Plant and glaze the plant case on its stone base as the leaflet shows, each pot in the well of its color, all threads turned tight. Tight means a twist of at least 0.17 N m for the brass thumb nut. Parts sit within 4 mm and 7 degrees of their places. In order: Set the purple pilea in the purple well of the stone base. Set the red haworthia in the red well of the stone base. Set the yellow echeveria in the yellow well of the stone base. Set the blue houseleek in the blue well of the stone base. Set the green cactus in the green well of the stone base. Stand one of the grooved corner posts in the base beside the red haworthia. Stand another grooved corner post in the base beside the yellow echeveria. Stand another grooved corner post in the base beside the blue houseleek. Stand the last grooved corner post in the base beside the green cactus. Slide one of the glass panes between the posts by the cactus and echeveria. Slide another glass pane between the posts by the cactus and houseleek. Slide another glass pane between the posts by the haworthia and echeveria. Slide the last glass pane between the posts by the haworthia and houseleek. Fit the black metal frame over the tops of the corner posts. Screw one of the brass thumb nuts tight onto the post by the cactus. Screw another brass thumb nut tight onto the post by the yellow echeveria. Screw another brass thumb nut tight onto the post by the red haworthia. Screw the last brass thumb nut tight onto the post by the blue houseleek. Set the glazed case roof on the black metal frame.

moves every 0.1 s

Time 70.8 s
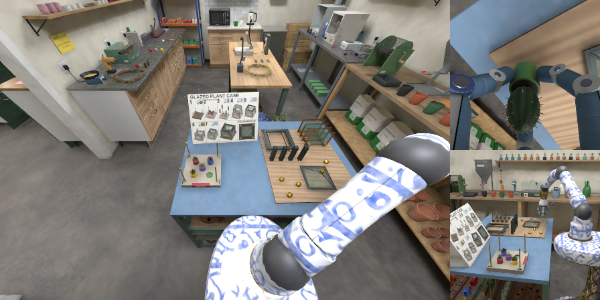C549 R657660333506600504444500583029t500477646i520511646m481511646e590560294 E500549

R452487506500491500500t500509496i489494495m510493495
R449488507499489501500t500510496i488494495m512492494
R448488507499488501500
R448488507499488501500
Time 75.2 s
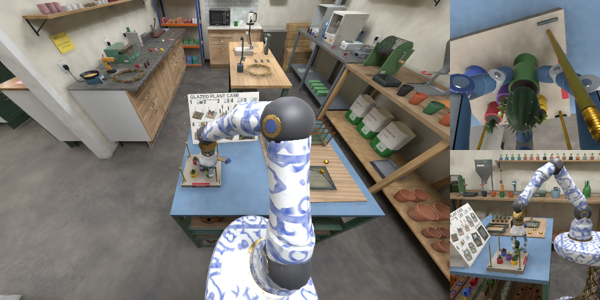C549 R480660355494600505430500429029t500477646i520511646m480510646e529547307 E500549

R499505499
R499506499501500499500
R499505500501500499500
R499505500500500499500
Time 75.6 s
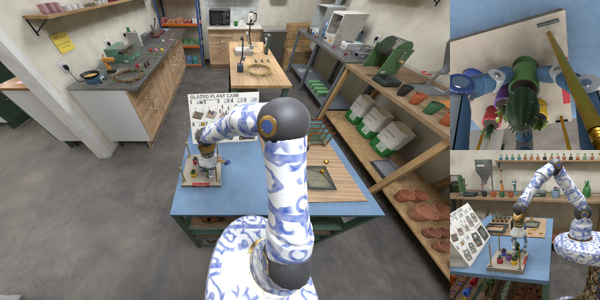C549 R479662355496600506430501429029t500477646i520511646m480510646e528548308 E500549

R500505500
R500505500
R500505499
R500506500
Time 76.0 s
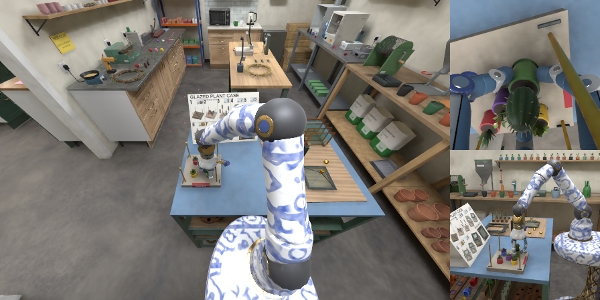C549 R479664355496600505430501429029t500477646i520511646m480510646e527549309 E500549

R500506500
R500505500
R500505500
R500504500
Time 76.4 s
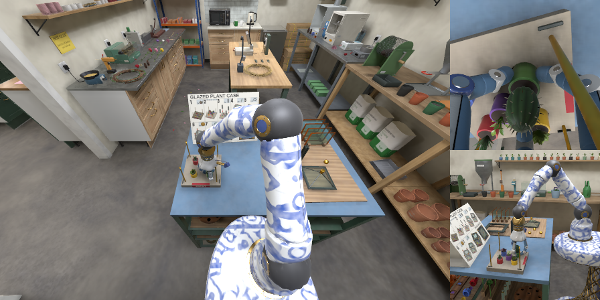C549 R479667355496600505430501429029t500477646i520511646m480510646e527550310 E500549

R500502500
hold
Rt500509497i492494497m510494496
Rt500510497i490493496m511493495
Rt500507498i493496497m507495497
Rt500501499i498499499m502499499
R500500500t500499500i501500500m499500500
Rt500498500i501501500m499501500
R500496500t500498500i502501500m498501500
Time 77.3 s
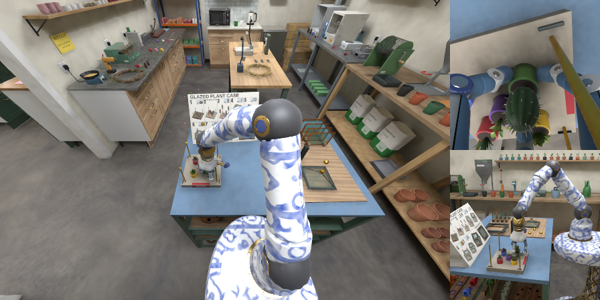C549 R479667355496600505430501429032t500476646i521511646m479511646e526550310 E500549

R500488500t500497500i502501500m498501500
R501478500500502500500t500494500i505503500m494503500
R503465500500509500500t500495500i505503500m495503500
R505455501499516501500m496503500
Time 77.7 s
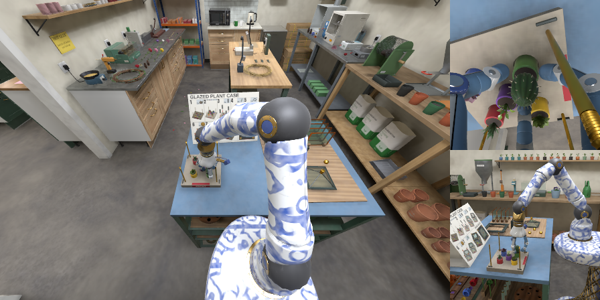C549 R480658355497600506426501433042t500470647i525514646m475514647e528546305 E500549

R510451502499520501500i502502500
R518452504498522501500
R527456506498524501500
R534462508498526501500
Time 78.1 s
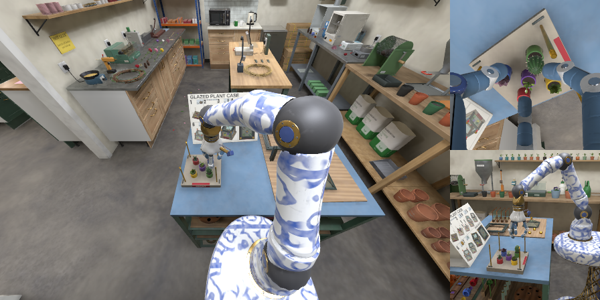C549 R485640356496600505411499455046t500469646i527515646m473515647e533540294 E500549

R541472509498528501500
R547481511498529501500
R551489512498530501500
R551496512498531501500
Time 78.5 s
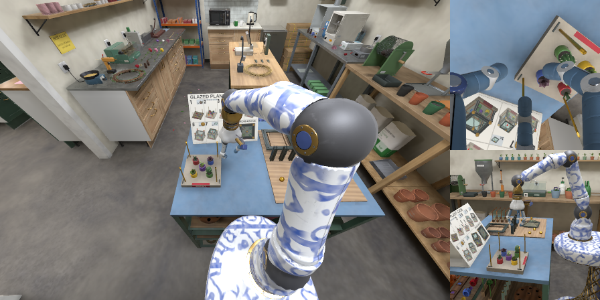C549 R506628361496600504400496502046t500469646i527516646m473515647e537537288 E500549

R551501512498532501500
R552503512498532500500
R552504511498533500500
R551505511498533501500
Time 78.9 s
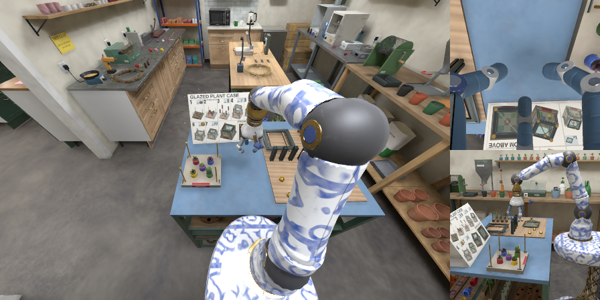C549 R529629367496600503413495549046t500469646i527516646m473515647e541538289 E500549

R551504512498533501500
R552504512498533500500
R551504512498532500500
R550504511498532500500
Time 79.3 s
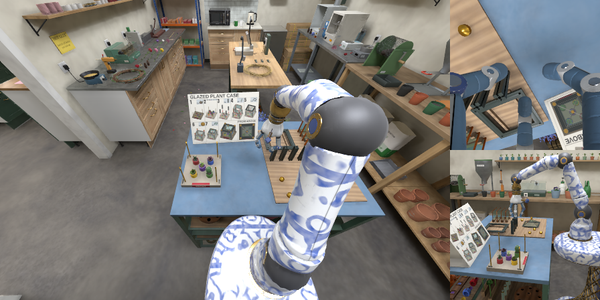C549 R548631371495600502441496581046t500469646i527516646m473515647e546540295 E500549

R551504512498531500500
R552504512499531500500
R551505512499529499500
R551504512498528499500
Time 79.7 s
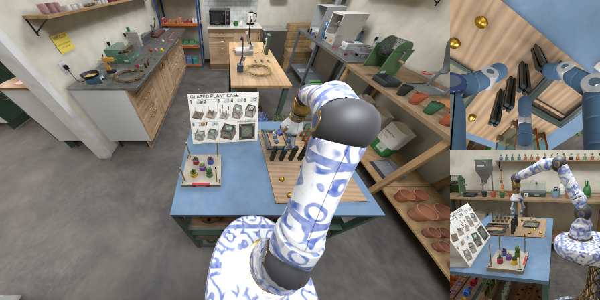C549 R571633376495600501485498599046t500469646i527516646m473515647e553545302 E500549

R551504512498527500500
R551505511499526500500
R551504511499524500500
R548505511499521499500
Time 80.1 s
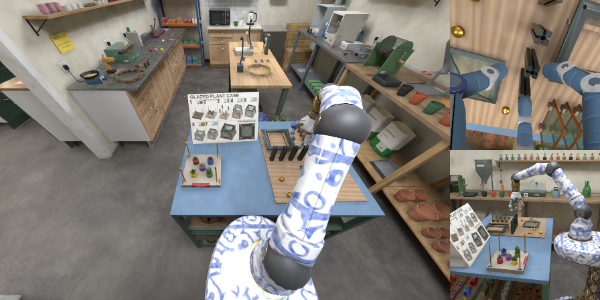C549 R596635382495600500529502596046t500469646i527516646m473515647e562555312 E500549

R541508510500516499500
R530510507500512499500
R517511503500507499500
R506511501500503500500
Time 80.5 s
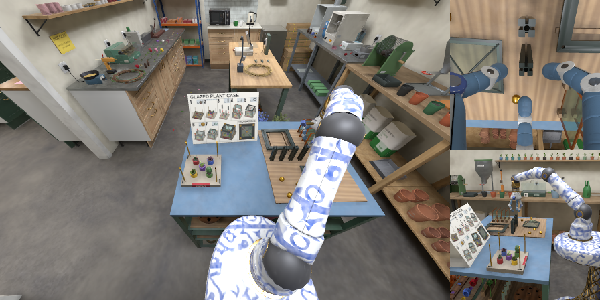C549 R609639385495600499546503589046t500469646i527516646m473515647e569563318 E500549

hold
hold
hold
R499500500
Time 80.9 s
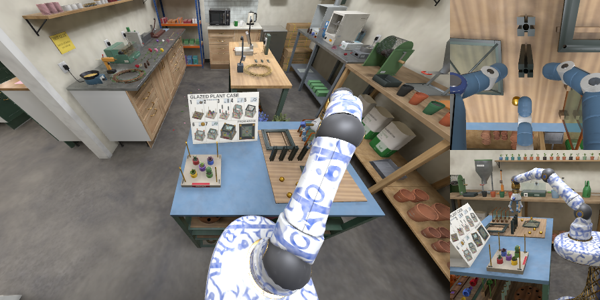C549 R609641385495600500547503588046t500469646i527516646m473515647e569564318 E500549

R500502501i499500500m501500500
R500508501t500504499i495497499m505497499
R500515501t500501500i500499500m501500500
R500522501t500504499i496497498m505497498
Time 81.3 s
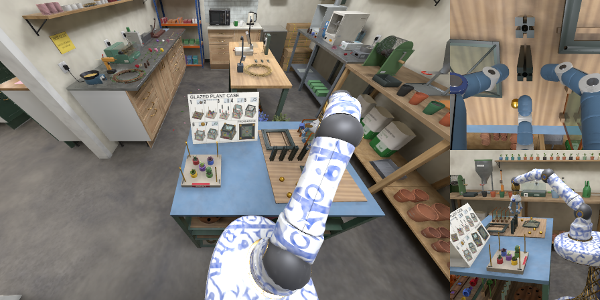C549 R609644386495600499547503588041t500471646i524514646m476514646e570565319 E500549

R501525501t500500501i501500501m499500501
R500527500
R500524500m498501501
R500518500
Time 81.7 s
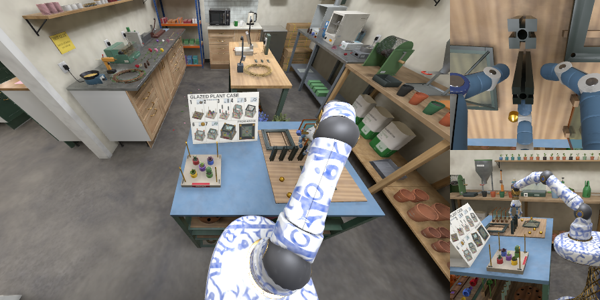C549 R609655386495600499547503588042t500471647i525514647m475514647e571568321 E500549

R500511500
R500505499
hold
R500500500
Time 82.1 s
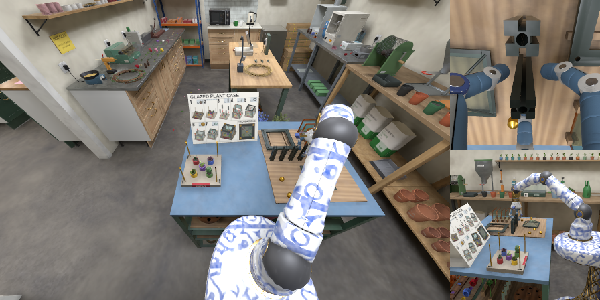C549 R610658386495600500547503588042t500471647i525514647m475514647e571569321 E500549

hold
Rt500505500i496498500m504498500
Rt500506500i495497500
Rt500506500i495497500m505498500
Rt500506500i494497500m505497500
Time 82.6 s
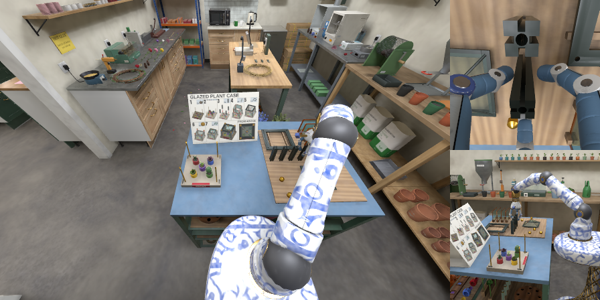C549 R609658386495600500547503588033t500477647i521512647m478512647e571569321 E500549

Rt500506500i494497500m504497500
Rt500506500i494497500m504497500
Rt500501500i494497500m505497500
Rt500500499i499499499m505498500
